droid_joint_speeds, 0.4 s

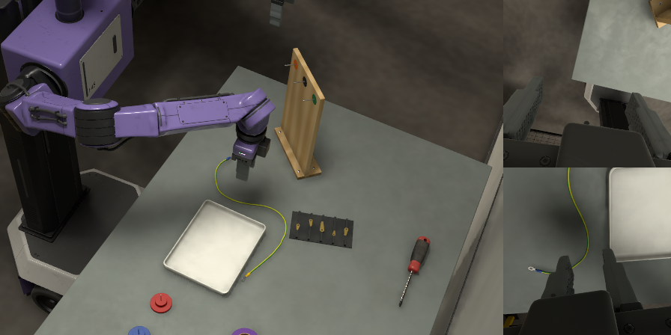R joints 122 21 59 74 -25 -99 71, 575 -116 143, -2 -1 -100, 3 -100 0, 35. L joints 151 50 46 90 -13 -122 70, 489 322 275, 0 0 -100, 0 -100 0, 94. Torso joints 653. Base. Camera 918 -1211 1541, -18 61 -77, 92 38 8

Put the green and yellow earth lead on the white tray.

[-0.44, -0.33, 0.04, -0.69, -0.11, 0.04, -0.27, 0.63, 0.00, 0.00, 0.00, 0.00, 0.00, 0.00, 0.00, 0.00, 0.000, 0.000, 0.000, 0.000]
